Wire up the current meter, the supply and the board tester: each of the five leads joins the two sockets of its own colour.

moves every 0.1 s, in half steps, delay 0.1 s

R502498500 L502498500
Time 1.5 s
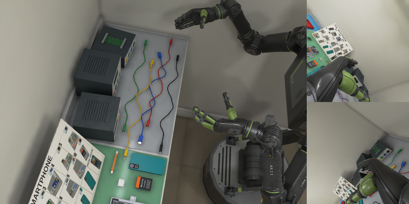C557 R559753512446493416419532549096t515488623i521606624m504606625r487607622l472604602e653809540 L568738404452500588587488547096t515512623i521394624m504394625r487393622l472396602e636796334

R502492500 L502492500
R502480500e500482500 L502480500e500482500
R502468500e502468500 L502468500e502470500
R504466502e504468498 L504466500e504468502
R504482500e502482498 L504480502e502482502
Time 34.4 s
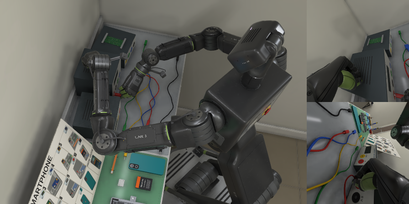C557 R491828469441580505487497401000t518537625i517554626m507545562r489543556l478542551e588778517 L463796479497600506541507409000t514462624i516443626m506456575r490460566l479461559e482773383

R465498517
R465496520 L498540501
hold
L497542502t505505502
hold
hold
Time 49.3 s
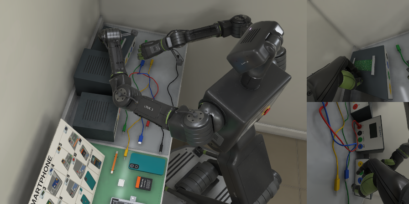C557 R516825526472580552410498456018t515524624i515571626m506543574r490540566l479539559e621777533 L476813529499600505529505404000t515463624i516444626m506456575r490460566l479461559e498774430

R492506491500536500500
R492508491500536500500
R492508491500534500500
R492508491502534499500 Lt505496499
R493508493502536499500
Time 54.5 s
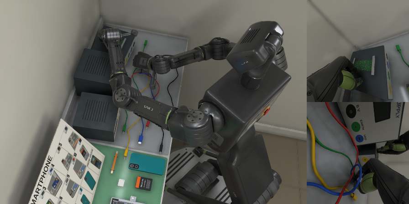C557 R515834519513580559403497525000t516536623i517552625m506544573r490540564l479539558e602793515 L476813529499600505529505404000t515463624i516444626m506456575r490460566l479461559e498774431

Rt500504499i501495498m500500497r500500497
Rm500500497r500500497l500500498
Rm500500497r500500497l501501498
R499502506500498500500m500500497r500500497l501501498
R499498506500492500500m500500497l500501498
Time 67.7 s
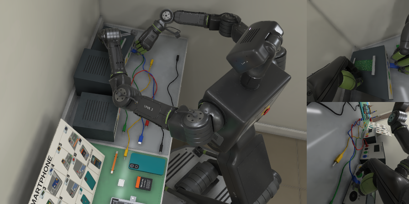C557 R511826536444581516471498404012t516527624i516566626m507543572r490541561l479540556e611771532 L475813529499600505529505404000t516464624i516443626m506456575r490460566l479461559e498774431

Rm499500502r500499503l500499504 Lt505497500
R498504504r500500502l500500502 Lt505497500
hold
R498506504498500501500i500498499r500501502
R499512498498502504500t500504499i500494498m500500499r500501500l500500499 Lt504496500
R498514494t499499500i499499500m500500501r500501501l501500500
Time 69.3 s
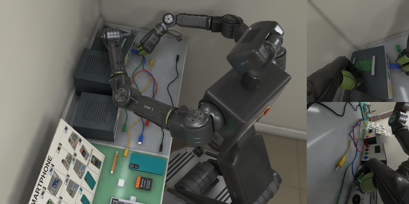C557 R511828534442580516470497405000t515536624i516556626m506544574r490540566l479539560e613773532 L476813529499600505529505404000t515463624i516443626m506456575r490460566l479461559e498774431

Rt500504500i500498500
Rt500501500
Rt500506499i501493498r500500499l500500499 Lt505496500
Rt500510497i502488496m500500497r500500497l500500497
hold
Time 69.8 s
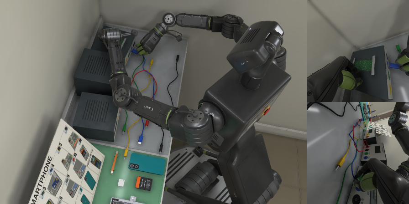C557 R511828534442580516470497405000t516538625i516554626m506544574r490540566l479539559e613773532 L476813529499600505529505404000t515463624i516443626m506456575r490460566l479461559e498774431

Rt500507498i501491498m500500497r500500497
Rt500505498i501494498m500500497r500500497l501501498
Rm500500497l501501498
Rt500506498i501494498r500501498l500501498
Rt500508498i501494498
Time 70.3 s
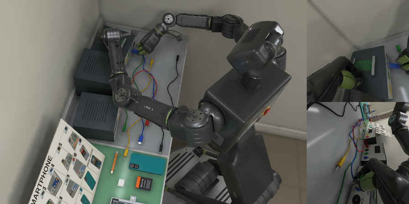C557 R511828534442580516470497405000t516537625i517550625m506544569r490540561l479540555e613773532 L476813529499600505529505404000t515463625i516443626m506456575r490460566l479461559e498774431

hold
hold
Lt505497499
Rt499508498
R496504505500500500500t499505499i500501500m500500501r500500501l500499501
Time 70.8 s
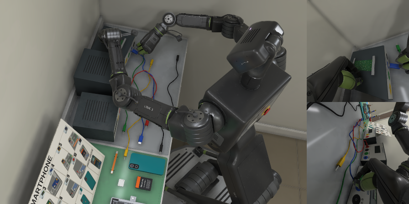C557 R511828534442580516470497405000t516538625i517547624m506544568r490541560l478541555e613773532 L476813529499600505529505404000t515463624i516443626m506456575r490460566l479461559e498774431

Rt499500499i499508501m500500504r500499503l501499503
Rt499495499i498513501m500500506r500499505l501499503
Rr500499505l501499503
Rt499494500i499510499r500500502l500500502
Ri499505500r499500501l500500502
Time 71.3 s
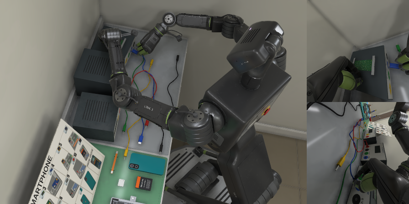C557 R511828534442580516469497405002t515534624i516558625m506544574r491540565l479539558e613773532 L476813529499600505529505404000t515463624i516443626m506456575r490460566l479461559e498774430

Ri500502500 Lt505496500
Rt500498500i500502500
R498504504t500499500
R498508504t500505500i500496500
Rt500505500i500497500
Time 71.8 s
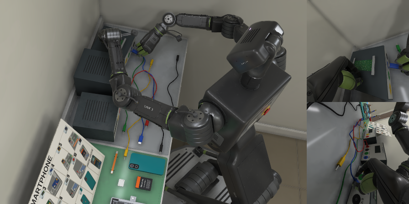C557 R511828534442580516470497405007t515531624i516562625m506544574r490540566l479539560e613774532 L476813529499600505529505404000t515463624i516443626m506456575r490460566l479461559e498774430

Rt500505500i500496500
Rt500499500i501496500
Rt500499500
Ri501496500
Rt500501500i500499500
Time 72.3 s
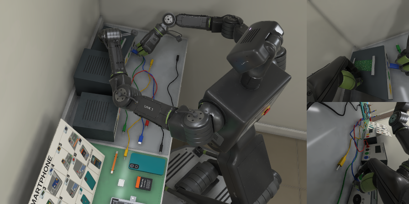C557 R511829534442580516470497405001t515534624i516556626m506544574r490540566l479539560e613774532 L476813529499600505529505404000t515463624i516443626m506456575r490460566l479461559e498774431

Rt500506498i500496498m500500499r500500499l500500499 Lt505495500
Ri500498499m500500497r500500497l500500497
Rt499505499i500497499
Rm500500497r500500497 Lt505496499
Rm500500497r500501498l500501498
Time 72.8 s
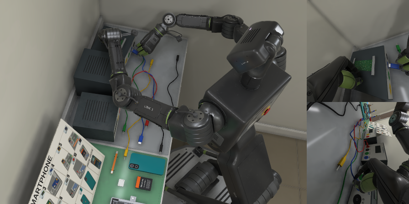C557 R511829534442580516469497405000t517537624i516555625m506544572r490540563l478539557e613774532 L476813529499600505529505404000t515463625i516443626m506456575r490460566l479461559e498774431

Ri501497499m500500497r500501498
Rt499504499i501496499
Rt499505498i501495498m500500498r500501498l501500499
Rt499506498i501494498m500500498r500501498l501500498
R493502505m500500497r500501498
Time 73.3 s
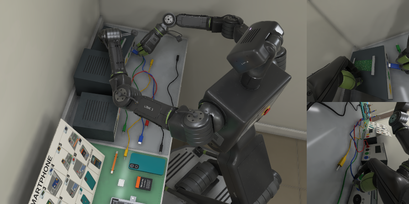C557 R511829534442580516469497405000t517538624i517554625m506544568r490541560l479540555e613774532 L476813529499600505529505404000t515463625i516443626m506456575r490460566l479461559e498774431

R489502505t499506498i501493498m500500497r500501497l500501498
R484502509m500500497l500501498 Lt505497500
R480498509r500501498
R474496511m500501498r500501498l500501498
R470494513
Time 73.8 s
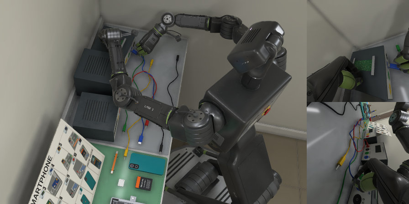C557 R510829534443581515470497405000t521539623i517554625m506544564r490542557l478542552e610774531 L476813529499600505529505404000t514462625i516443626m506456575r490460566l479461559e498774431

R467492518 L500550500
R462490519 Lt507498500
R465490520
R486506505t497504499 Lt507500500
R498502504 Lt505500500
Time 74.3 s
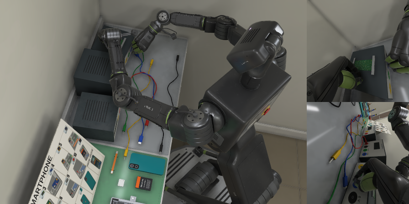C557 R504828536442580516470497405000t518540623i517552625m506545563r490543556l478542551e604773529 L475813529499600505529505405000t517461624i516443626m506456575r490460566l479461559e498774430

Rt497500502i500499501m500498511r500497510l501497509
Lt503501501
Rt498502501 Lt502502501
Rt499503499i500496499
R499502503t500508497i501491497m500501499r500501499l500500499 Lt501503501i500501499
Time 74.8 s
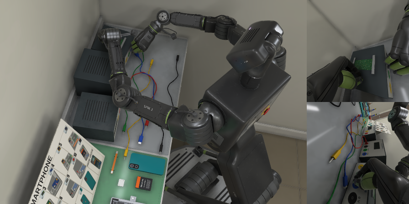C557 R505827537442580516469497405000t516540625i517552626m506543574r490540566l479539560e605773529 L475813530499600506529506405000t517460624i516443626m506456575r490460566l479461559e498774430

R501502502t499505498i501494498m500500497r500500497l500500497
R503502501i501494498 Lt500504501
R503502500m500500497r500500498
R501502502t500503499i501497499 Lt499503501m500500499
Rt500497500i500504500m500500501r500500501l501500501 Lt499496499i501506498m500500498r500499498l500500499
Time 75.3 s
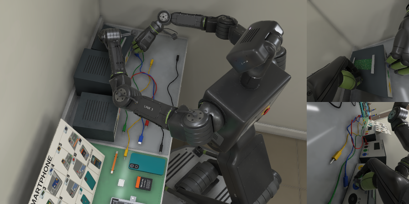C557 R506827536442580516469497405000t516540624i517551626m506544570r490540563l479539557e606773530 L476813530499600506529506405000t517459623i516444625m506456575r490460566l479461559e498775430

Rt500490500i499511500m500500504r500500502l500500502 L501548494t500489496i502513495m500500497r500500497l500500497
Rt499490500i498512500 Lt501482492i504520491m500500497l501500497
Rr500500502l500500502 Lm500500497r500500497
Lt501483493m500500497r500500497l501499497
L500548493t500489496i502512495m500500497
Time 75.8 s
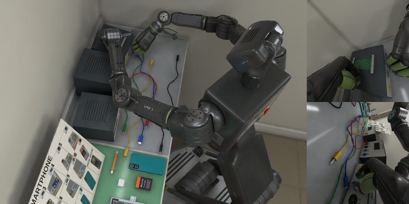C557 R506827536442580516469497405008t515530624i515563626m506544574r490540565l479539559e606773530 L476814530499600506529506405000t516457622i517448624m506456570r490460562l479461556e498775430

Rt500499500 Lt500494499i501507498m500500497r500500497
Lt499499501i500502500m500500497r499499498l500499499
Lm500500499r499499500l500499500
R504502499 Lm500500501l500500501
R514506495 L499550491
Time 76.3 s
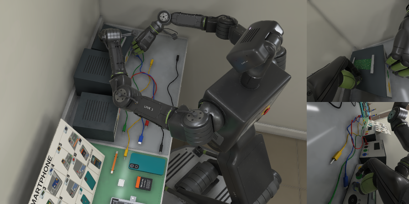C557 R506827536442580516470497405009t515529624i515564626m506544574r490540566l479539560e607773530 L476814530499600507529507405000t516456622i517447624m506456568r490459560l479459554e498775430

R517506496
hold
Lm500500499
Lm500500498r500499499l500500499
Lr500499498
Lm500500498l500499498
Lt499501500i500502499
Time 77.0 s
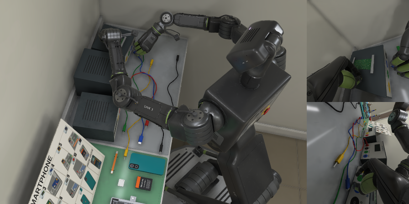C557 R508828535442580516470497405009t515529624i515564626m506544574r490540566l479539560e609774531 L476814530499600507529507405000t516456622i517447624m506456567r490458559l478459553e498775430

R497500499 Li500501499
R496500498 Lt499502501l501500500
R497500499 Lt499500500i501503499
Lm500500501r500500501l501501501
Lm500500502r500500502l500501502
Rt500498500i500502500 Lt499500501m500501503r500501503l500501503
R498502501503508501500 L499550488
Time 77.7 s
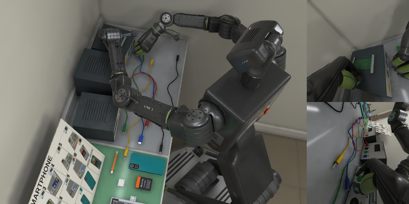C557 R508828535442580516470497405009t515529624i515564626m506544574r490540566l479539560e610774531 L476814531499600507529507405000t516456622i517446624m506456567r490459560l478460554e498775430

R498502501503516501500 Lm500500502
R500504500501522502500 Lr500500501
R500506500502528503500 Li500504499
R500506500503532505500
R499504498502532503500e520472515
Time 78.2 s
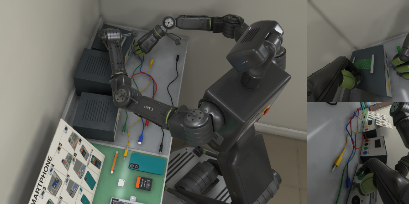C557 R509828536445578529452498412012t515527624i515565626m506544574r490540566l479539560e616773534 L476814531499600507529507405000t516455622i517446624m506456570r490459562l478460556e498775430

R499504498502532503500
R498504501504532502500e504462512
R499504498502528503500
R498502497501526504500 Lt500501500
R497504499501524502500 L499552488
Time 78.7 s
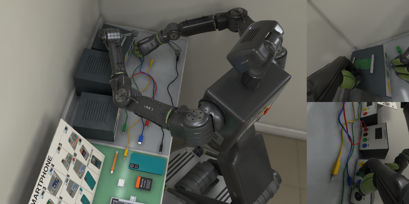C557 R509829535452575546430498429012t515527624i515565626m506544574r490540566l479539560e618767536 L476814531499600507529507405000t516455622i516445624m506456570r490459562l478460556e498775430

R497502502501520502500
R497500502501514502500
hold
R497502502
hold
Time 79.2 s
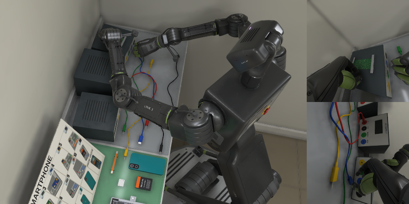C557 R509829536458574552421498439012t515527624i515565626m506544574r490540566l479539560e619773534 L476814531499600508529508405000t516456622i517446624m506456570r490459562l478460556e498775430

hold
R498504504
R496508505500496500500
R495510506
R495510506500496500500
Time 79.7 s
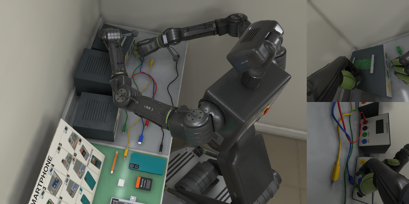C557 R509830536456574551422498437012t515527624i515565626m506544574r490540566l479539560e618772534 L476814531499600508529508405000t516456622i517446624m506456570r490459562l478460556e498775430

R497512502
R498512501
R500514500
R498512501
R496512501
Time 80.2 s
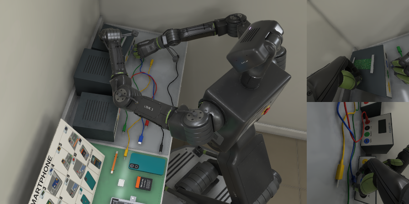C557 R509833537456574551423498436012t515527624i515565626m506544574r490540566l479539560e618773534 L476814531499600508529508405000t516456622i517446624m506456570r490459562l478460556e498775430

R497512499
R497512499
R498500501
R497500502
hold
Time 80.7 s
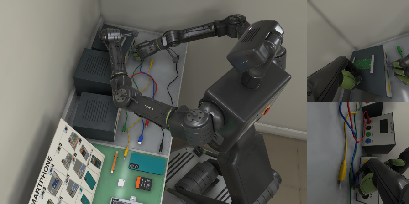C557 R509834537456574551423498436012t514527624i515565626m506544574r490540566l479539560e618773534 L476814531499600508529508405000t516456622i517446624m506456570r490459562l478460556e498775430

hold
hold
Rt501501500
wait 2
R497500499498500501500t501506500i500495500
hold
Rt500505500i500494500
Rt500505500i501494500
Rt501504499i501495499
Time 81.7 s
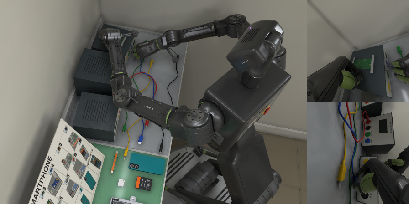C557 R509834537456574550423497436006t515531625i515561626m506544574r490540566l479539560e618773534 L476814531499600508529508405000t516456622i517446624m506456570r490459562l478460556e498775430

Rt501511496i502490496m500500498r500501498l500500498
Rt502517494i503484493m500500497r500500497
Rt502518493i503483493l501500497
Rt502518494m500500497r500500497l501501497
Rm500500497r500500497
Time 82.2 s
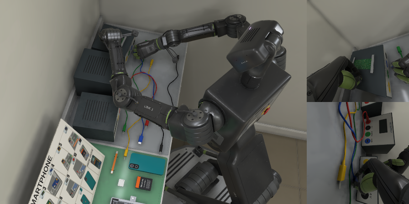C557 R509834537456574550423497436003t515533624i517559625m506544571r490540563l479539557e618773534 L476814531499600508529508405000t516456622i517446624m506456570r490459562l478460556e498775430

Rm500500497l500500498
Rm500500497r500500497l500500498
hold
Rm500500497r500501497l500501498
hold
R497502499m500500497l500501498
Rm500500497r499501498
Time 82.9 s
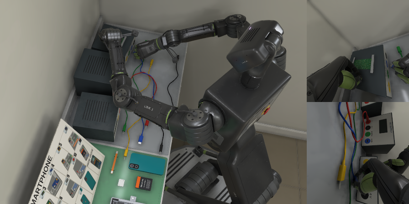C557 R509834537456574550423497436004t515533624i517559625m506544565r490541558l479541552e618773534 L476814531499600508529508405000t516456622i517446624m506456570r490459562l478460556e498775430

hold
hold
R509500496499492498500t503517494m500501499r500502499l500501499
R520496494499486498500
R523492494500482500500
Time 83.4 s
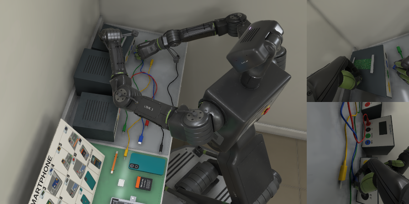C557 R511834535453574548426497432004t515533624i517559625m507545562r490543556l478542551e619770535 L476814531499600508529508405000t516456622i517446624m506456570r490459562l478460556e498775430

R522492497500482500500e504444517
R522490500502482499500e511462512
R519484499501480497500e523496506
R517476496499472498500e536526499
R509470496498466501500e533536494
